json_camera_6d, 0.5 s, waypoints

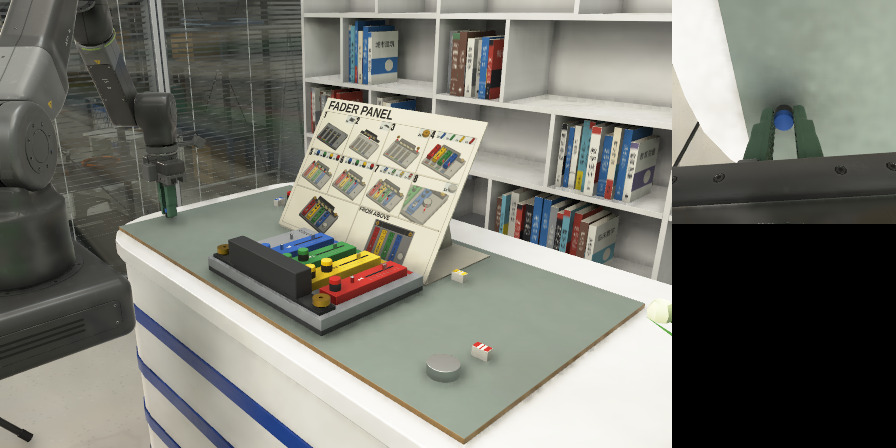R -378 -32 1353, 1 94 34, 67 25 -70, 18. Base. Camera 465, -1 -94 -34
{"arm": {"position": [-0.378, -0.032, 1.353], "rotation": [0.745, -0.239, 0.623, 0.667, 0.249, -0.702], "gripper": 0.018}, "base": [0.000, 0.000, 0.000]}

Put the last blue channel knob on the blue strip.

{"arm": {"position": [-0.313, -0.052, 1.275], "rotation": [0.745, -0.239, 0.623, 0.667, 0.249, -0.703], "gripper": 0.000}, "base": [0.000, 0.000, 0.000]}
